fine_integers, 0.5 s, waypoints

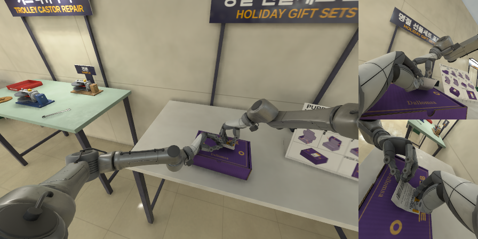R 722 11 899, -6 -5 -100, 25 97 -7, 14, tips 16 34 134, 25 64 135, 7 64 134, -11 67 132. L 657 45 927, 42 -87 -28, -75 -15 -64, 0, tips 17 -43 134, 25 -57 135, 6 -54 135, -11 -56 131. Base. Head 23 34. Camera 135 35 1403, 76 32 -57, 39 -92 0
72239,1095,89851,-3966,-30658,937,1406,1579,3393,13444,2455,6439,13456,659,6400,13392,-1140,6714,13160,65745,4505,92663,14092,-18704,17191,0,1728,-4265,13367,2457,-5742,13464,596,-5432,13451,-1078,-5553,13084,0,0,0,4008,6001

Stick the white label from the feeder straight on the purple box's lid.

71563,-1146,91289,-4066,-30553,1025,2652,1594,3397,13364,2526,7165,13639,665,7826,13898,-1142,6698,13160,65832,4508,92597,14002,-18801,17221,56,1330,-4872,13160,2390,-5471,13361,620,-5160,13291,-1168,-5506,13084,-22,19,8,4002,6003
